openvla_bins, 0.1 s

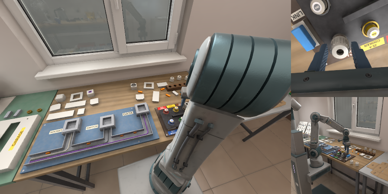R 247 45 636, 0 67 74, -99 -8 7, 43. Base. Camera 550, 0 -71 -70

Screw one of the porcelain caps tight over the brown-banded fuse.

128 128 128 126 99 98 100 128 128 128
